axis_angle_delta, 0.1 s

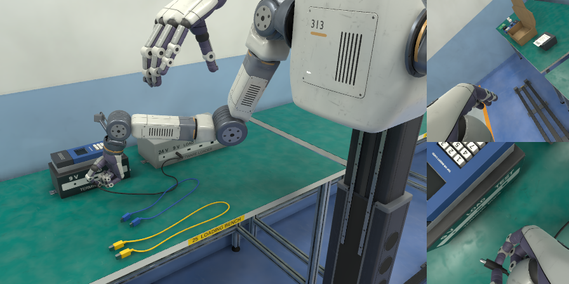R 506 -539 77, 78 -5 -62, -60 -29 -74, 0, tips 18 35 106, 19 55 108, 6 45 63, -10 43 56, -22 41 51. L 449 -46 526, 0 0 -100, -100 0 0, 96, tips 15 12 123, 21 -106 124, 4 -106 125, -13 -107 122, -28 -104 102. Base. Camera 742 472 677, -51 -75 -43, -82 57 -1

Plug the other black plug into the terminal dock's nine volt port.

right position: 1.3 -0.1 -0.6; rotation: 0.43 -0.37 -0.82 9.7; gripper: 0.0; thumb: 0.2 1.5 -0.9; index: 0.2 -1.5 -1.0; middle: 0.0 0.0 0.0; ring: -0.1 0.0 0.0; little: 0.0 0.0 0.0
left position: 0.0 0.0 0.0
